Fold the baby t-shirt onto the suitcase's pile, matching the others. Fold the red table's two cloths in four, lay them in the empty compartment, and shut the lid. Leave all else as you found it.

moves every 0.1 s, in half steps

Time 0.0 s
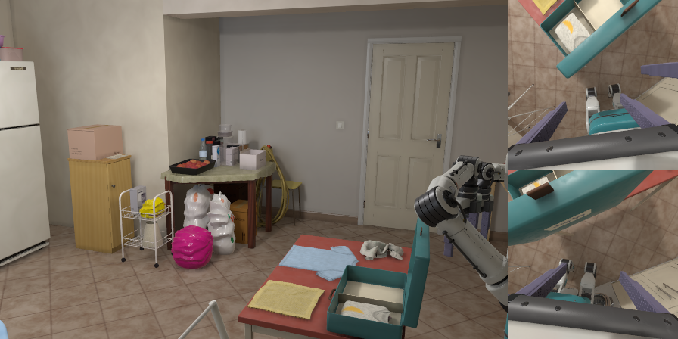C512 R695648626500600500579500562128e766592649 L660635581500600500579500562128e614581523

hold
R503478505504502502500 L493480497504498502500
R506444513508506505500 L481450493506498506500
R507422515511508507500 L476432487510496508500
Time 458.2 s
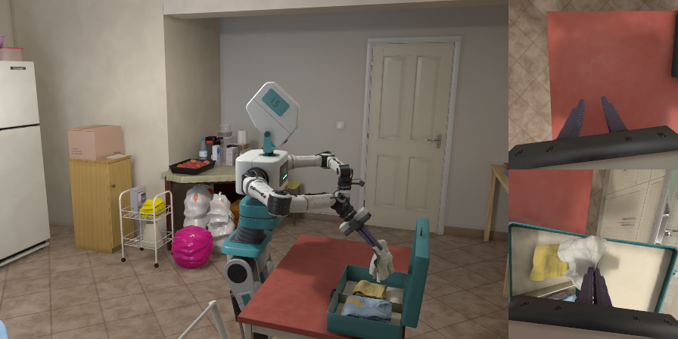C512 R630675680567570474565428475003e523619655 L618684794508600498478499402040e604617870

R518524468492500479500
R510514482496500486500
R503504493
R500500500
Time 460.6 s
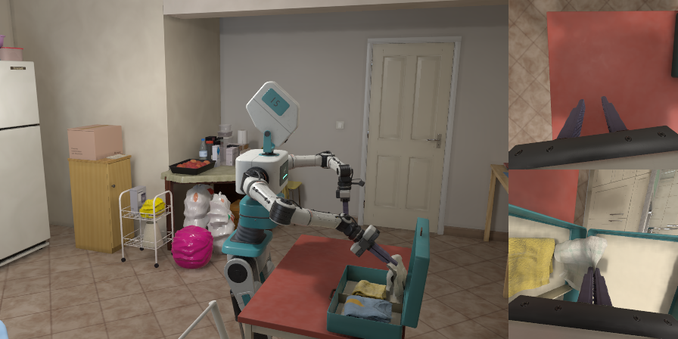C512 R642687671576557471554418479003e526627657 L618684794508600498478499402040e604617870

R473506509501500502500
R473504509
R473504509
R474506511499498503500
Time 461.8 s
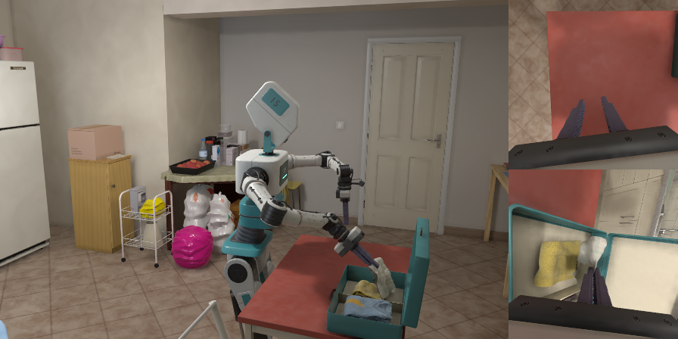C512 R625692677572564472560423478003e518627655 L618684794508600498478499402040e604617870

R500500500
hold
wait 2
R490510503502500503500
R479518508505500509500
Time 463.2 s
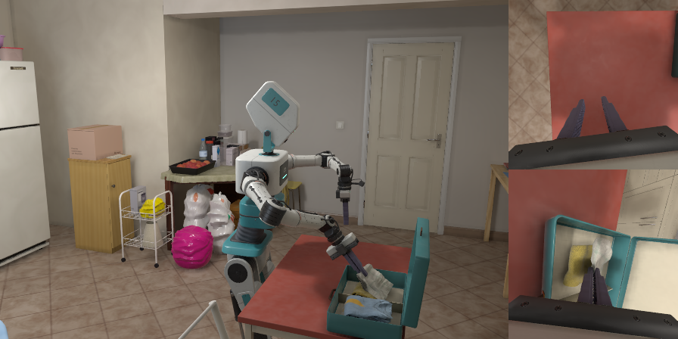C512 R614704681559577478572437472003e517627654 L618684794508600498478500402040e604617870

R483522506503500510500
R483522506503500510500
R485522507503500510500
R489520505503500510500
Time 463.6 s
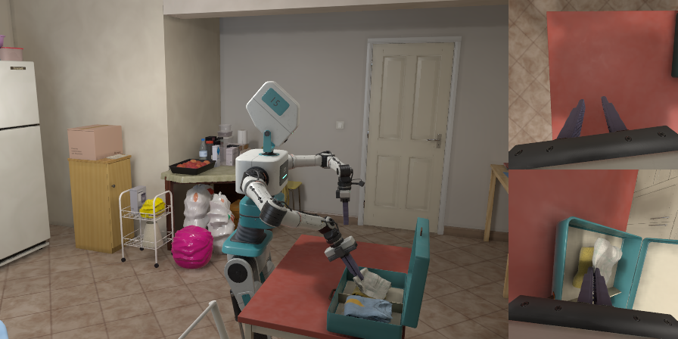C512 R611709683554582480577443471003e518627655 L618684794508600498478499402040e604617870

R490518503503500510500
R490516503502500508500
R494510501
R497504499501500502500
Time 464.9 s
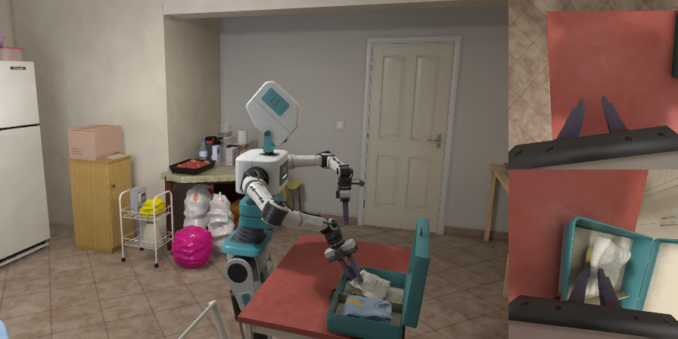C512 R609712683548586482580449469022e519627655 L618684794508600498478499402040e604617870

R491492505502500508500
R488492503503500510503
R488488503503500510500
R488486503503500510500
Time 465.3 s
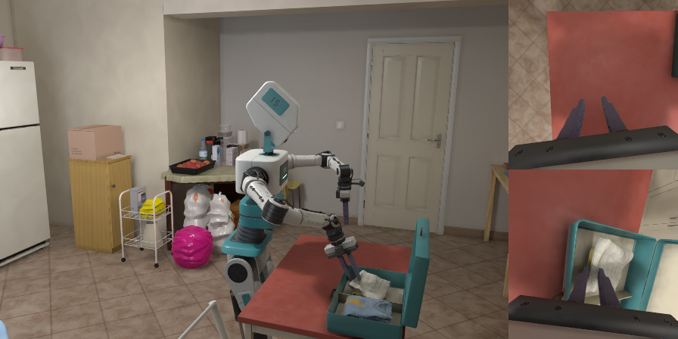C512 R606709684541590484584456468022e519625655 L618684794508600498478499402040e604617870

R487484506505500511500
R487478506505500511500
R489466505503500510500
R492450502502500508508
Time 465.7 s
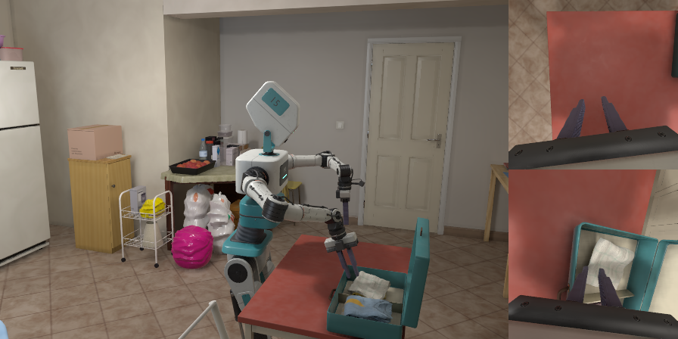C512 R604704685534593487587463467025e519623654 L618684794508600498478499402040e604617870

R510440497503500510500
R527434491503500510507e525472506
R535434488503500510500e530468507
R532438487502500508500
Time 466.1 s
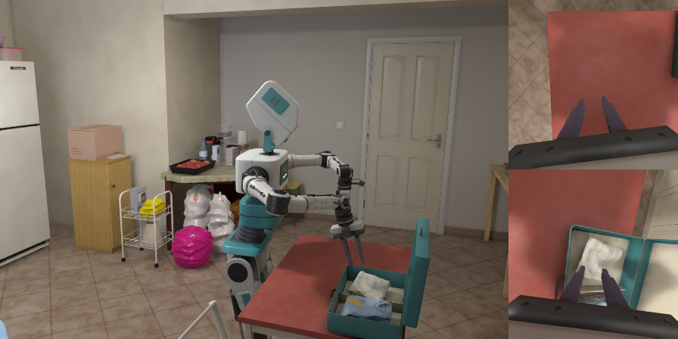C512 R607691684529595489589469466040e523617655 L618684794508600498478500402040e604617870

R518462491
R505486497
hold
R501500502500500500500
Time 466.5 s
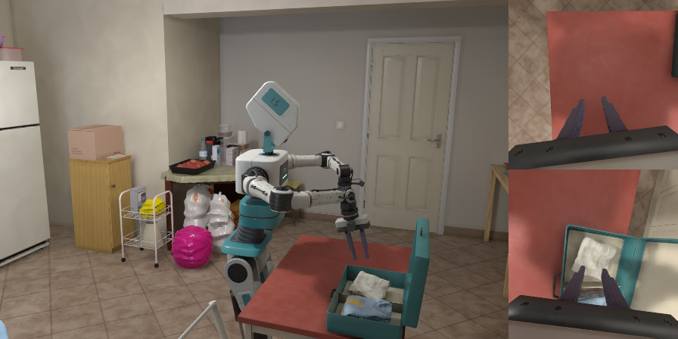C512 R610685683526596490590472466040e526615656 L618684794508600498478499402040e604617870

hold
R503504501501502502510
R513516506503508505500
R529530513507514512520
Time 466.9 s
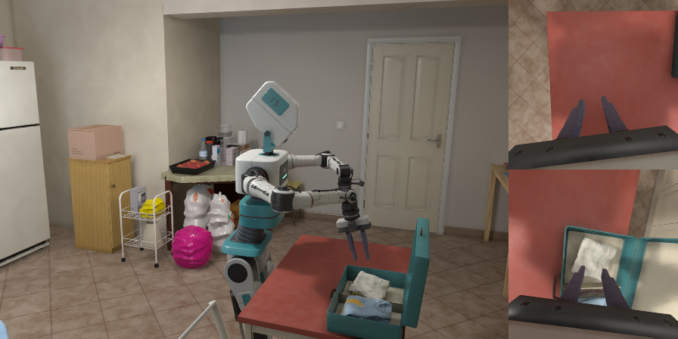C512 R611685683525596491590474464040e528615657 L618684794508600498478499402040e604617870

R535536516508516514500
R535536516508516514518
R534534517508516514500
R533532515508516514500
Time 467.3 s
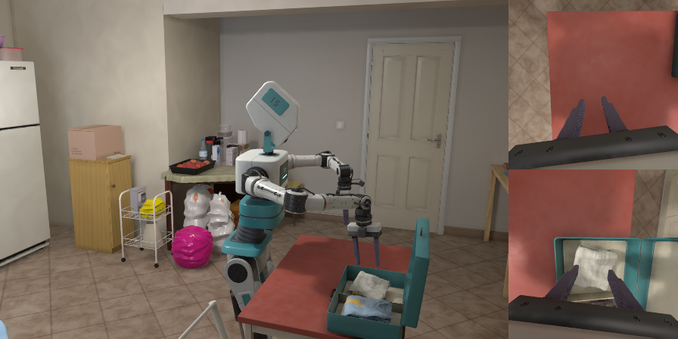C512 R619693686513599495587486452070e541619664 L618684794508600498478500402040e604617870

R525534510505512511500
R518534506502508508500
R512534504503508505500
R512532504503508505500
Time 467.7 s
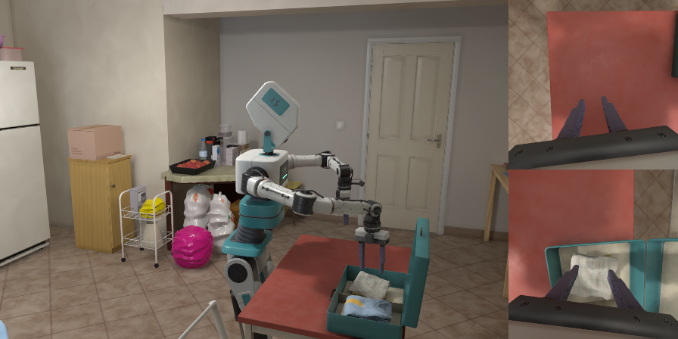C512 R624701689504600498583496444070e549623671 L618684794508600498478500402040e604617870

R514534503501508506500
R514534503501506506500
R508534502
R503532501
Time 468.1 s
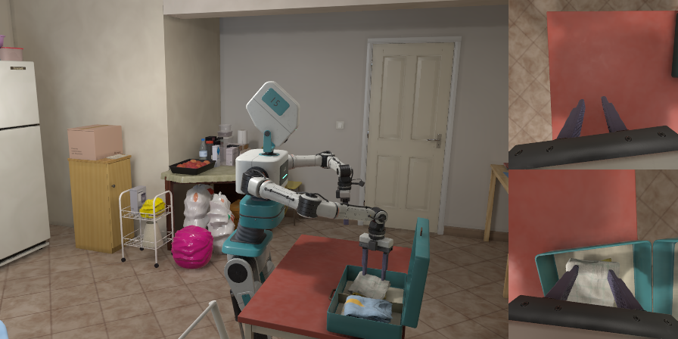C512 R626708689499600500580500440070e554627676 L618684794508600498478500402040e604617870

R499534498e499508503
R500532500
R503518501
R500506500
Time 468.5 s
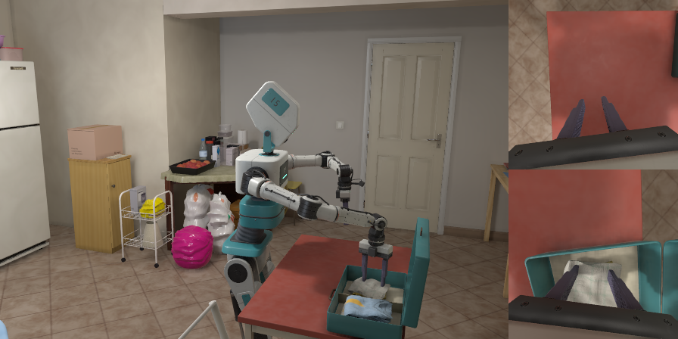C512 R626715689500600500580500440070e555629677 L618684794508600498478499402040e604617870

hold
hold
hold
R500504500
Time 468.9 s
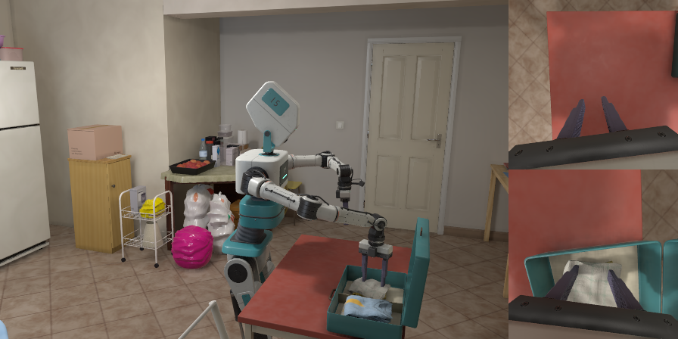C512 R626715689500600500580500440070e555629677 L618684794508600498478499402040e604617870

R500506500
R500508500
R500510500
R500512500500502500500
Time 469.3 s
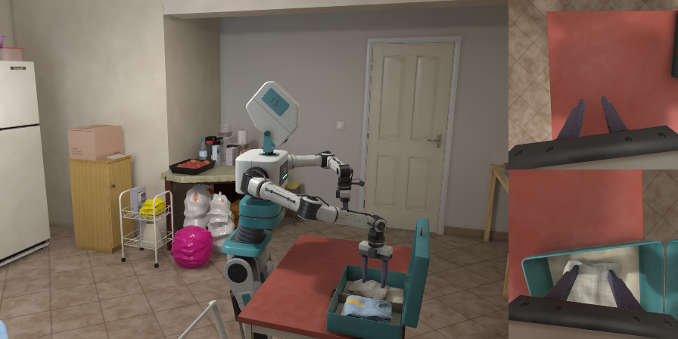C512 R626717689500600500580500440070e555630678 L618684794508600498478499402040e604617870

R500510500
R497510499
R497512499
R497514499
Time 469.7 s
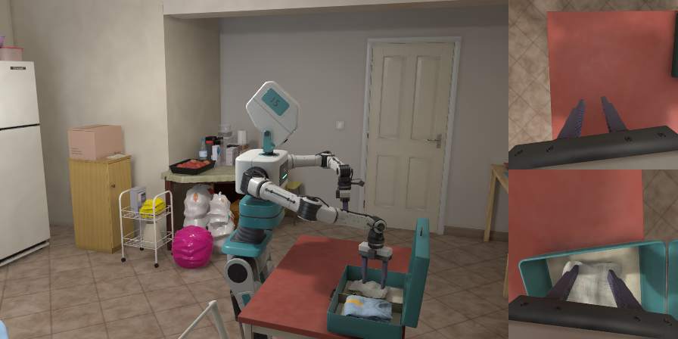C512 R627718689501600499580499440070e555630678 L618684794508600498478499402040e604617870

R497516499
R499500498
hold
hold
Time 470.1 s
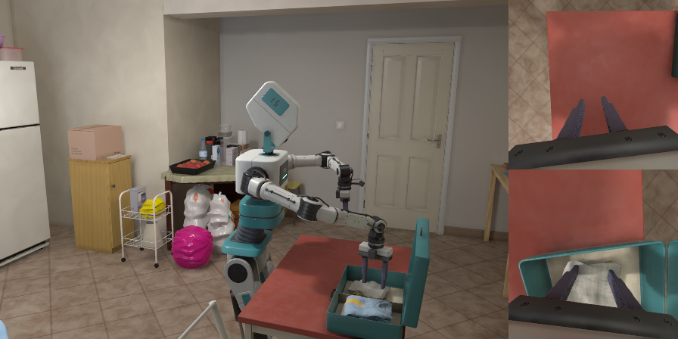C512 R627718689500600500580500440070e555631678 L618684794508600498478499402040e604617870

hold
R497502499500500500500
hold
R497496499
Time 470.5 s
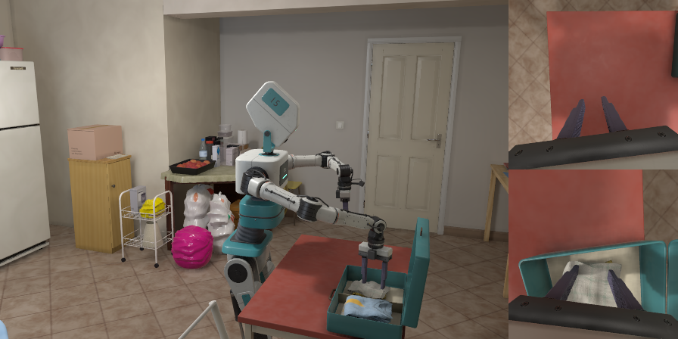C512 R626718690501600499580499440070e555631678 L618684794508600498478499402040e604617870

R497472499501500502500
R498448497
R498438497501504497500
R497438495500506496500
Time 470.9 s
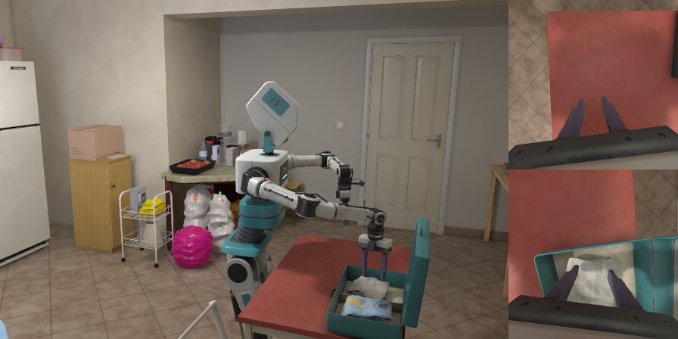C512 R626707689502600500579499438070e553626675 L618684794508600498478499402040e604617870

R498438492500508496500
R498440489500512496500
R495446484500520496500e481468481
R493454476500526493500
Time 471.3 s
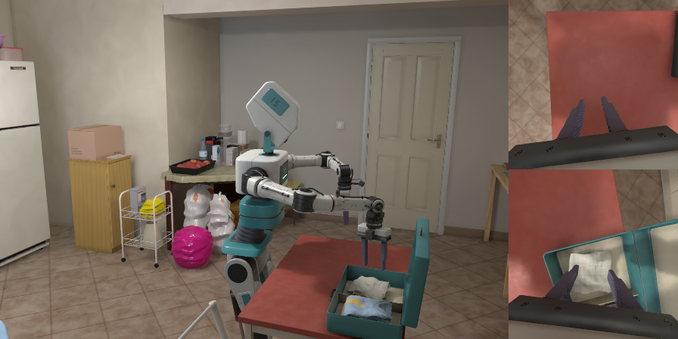C512 R625694686506600499570495429070e549620670 L618684794508600498478499402040e604617870

R492458472502530492500
R494458471504530491500
R494456471504530491500
R492456472501530490500
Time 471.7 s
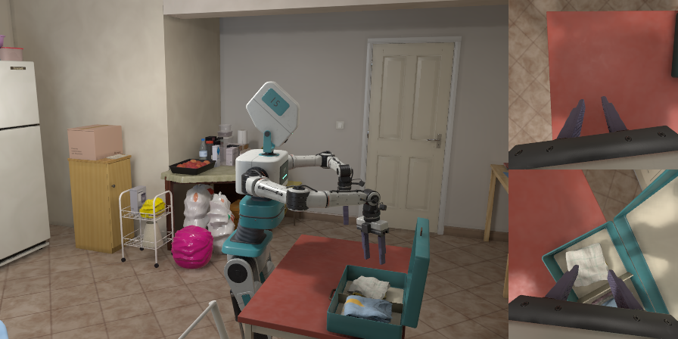C512 R623685679513599498551492415070e542616665 L618684794508600498478499402040e604617870

R491458470501530490500
R493458469502532492500
R493456469502532492500
R491458470502530492500
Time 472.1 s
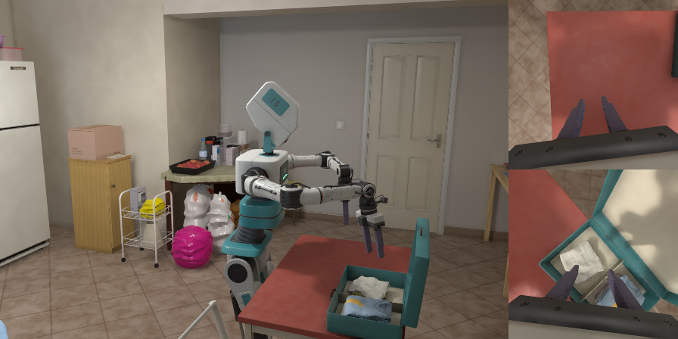C512 R621675673519598496529490405070e536613661 L618684794508600498478499402040e604617870

R491458470501530490500
R491456470501530490500
R493456469502530492500e479478492
R493462474502526492500e481482493
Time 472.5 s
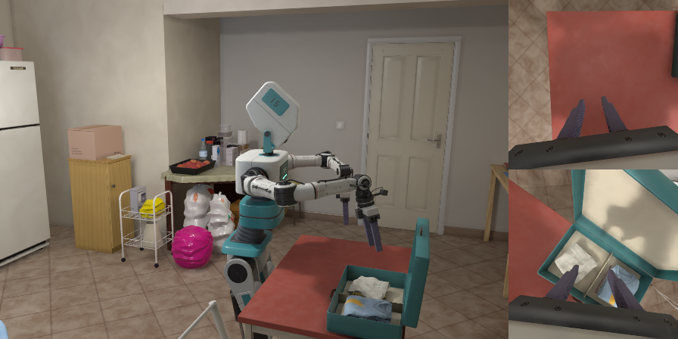C512 R620665666525596492505490401070e530610658 L618684794508600498478499402040e604617870

R495478484500516496500
hold
R502500499500500500500
hold
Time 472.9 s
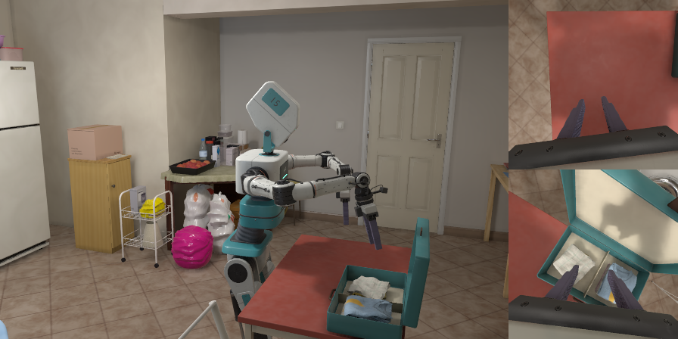C512 R619664665526596490501490401070e528609658 L618684794508600498478499402040e604617870

R502494496502502499500
R513470483501508495500
R526444470500514488500
R529434463501518486500
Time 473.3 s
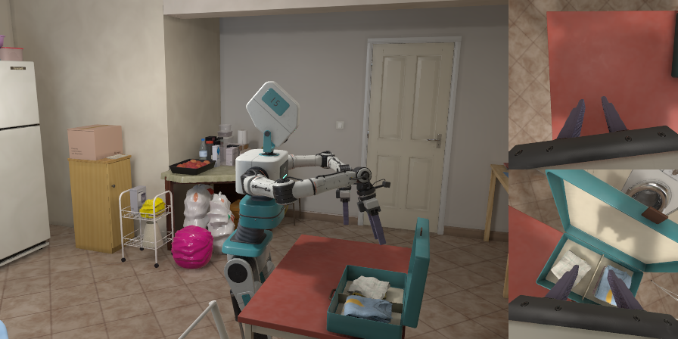C512 R622657661530595489494491401070e529607658 L618684794508600498478499402040e604617870

R529436463503518486500
R529436463502518485500
R529436463501518486500
R528434462501518486500
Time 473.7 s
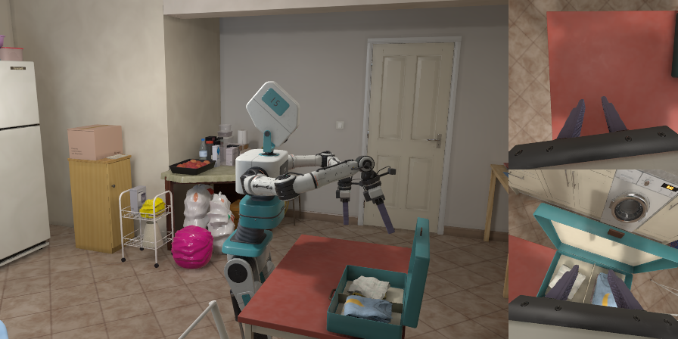C512 R629643653538591486480494402070e531604660 L618684794508600498478500402040e604617870

R531438462502518487497e518474515
R542452461503514489500e530474522
R553468461501510490500
R559476459501510490496
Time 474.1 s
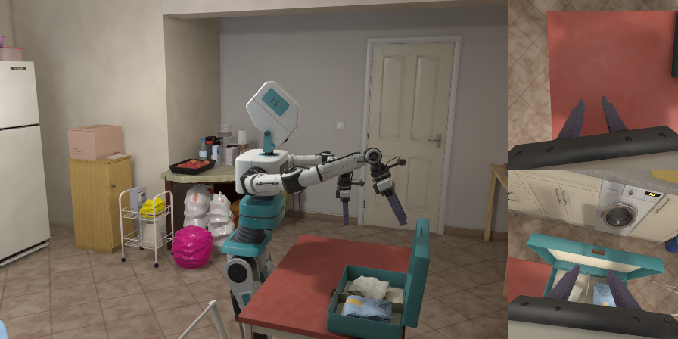C512 R639631643545588484468499405066e538599665 L618684794508600498478500402040e604617870

R558480460501510490497
R548498471
R536516483
R521514492
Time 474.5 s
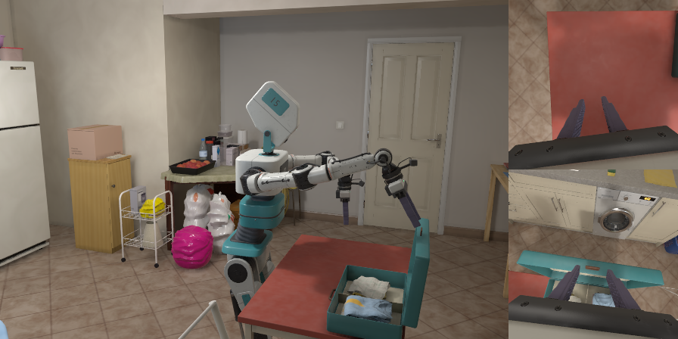C512 R648632638547587483465501406064e550597674 L618684794508600498478500402040e604617870

hold
hold
R499500498
R503506498500500500492
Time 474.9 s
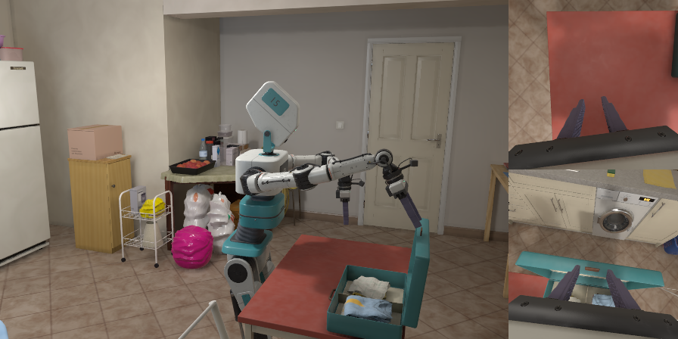C512 R649632637547586482465500406064e550597674 L618684794508600498478499402040e604617870

R512522497
R518532499498502501490
R515528498
R511518495
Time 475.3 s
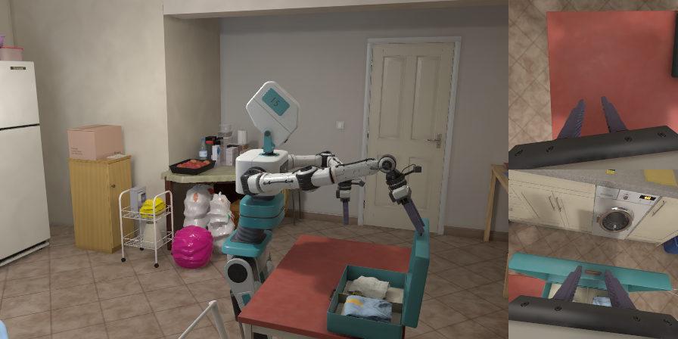C512 R652637637546587481464499407054e554599677 L618684794508600498478499402040e604617870

R508514498
R506512499
R503508498
R502502499500500500497
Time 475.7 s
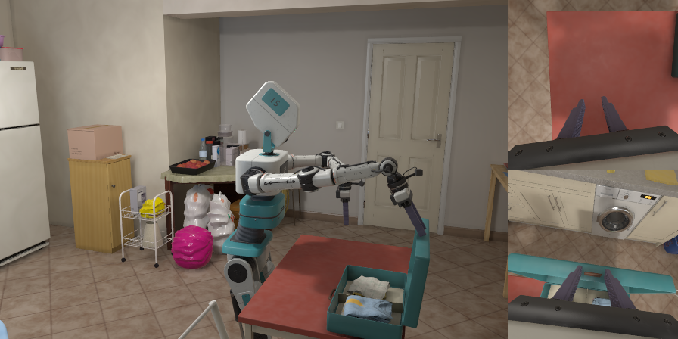C512 R653640636546587481464499407054e555600679 L618684794508600498478499402040e604617870

hold
hold
hold
hold
hold
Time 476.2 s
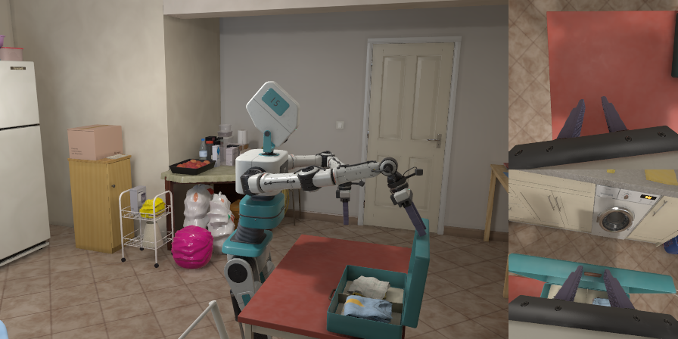C512 R653639636546587482464499407051e556600679 L618684794508600498478499402040e604617870

R500500500500500500494
hold
R500500500500500500494
hold
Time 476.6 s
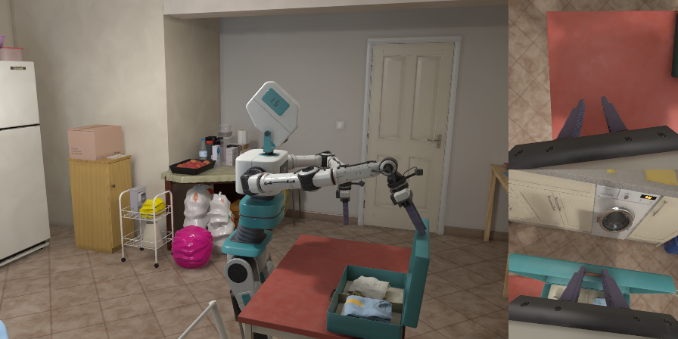C512 R653639636547587482464499407040e556600679 L618684794508600498478499402040e604617870

R500500500500500500494
hold
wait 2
R494498501502500499500
R487498506501500497500
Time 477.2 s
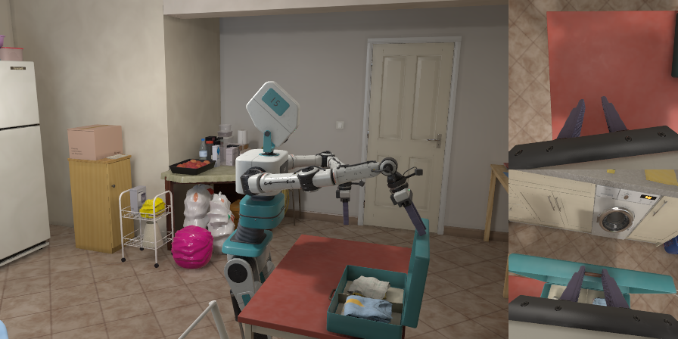C512 R653639636547586481464499407040e554600678 L618684794508600498478499402040e604617870

R479496508500500496500
R471496510500500496500
R466498514500498496500e446504453
R460498515500498496500
